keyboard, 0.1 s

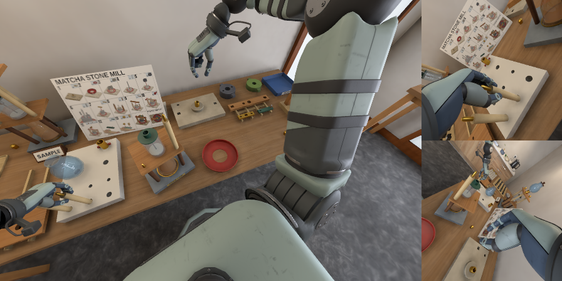R -30 267 429, 0 100 0, -96 0 -26, 10, tips 13 23 105, 13 55 105, 5 36 62, -8 34 55. L -471 486 88, 1 100 0, 13 0 -99, 13, tips 14 -32 104, 18 -59 106, 3 -56 105, -8 -34 56. Base. Head -32 57. Camera 628, 0 84 54, 100 0 0

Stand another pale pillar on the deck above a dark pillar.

R> x1 L> x13 thumb 0 -2 -1 index -1 0 0
